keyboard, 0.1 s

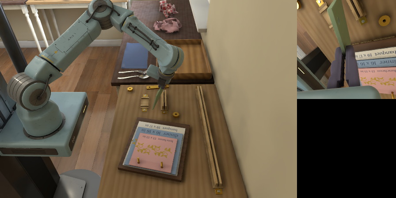R 37 642 831, -15 94 31, 90 26 -36, 4. Base. Camera 819, -2 65 76, 100 4 0

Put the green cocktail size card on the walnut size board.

> a3 f5 s18 i4 e4 j2 x4
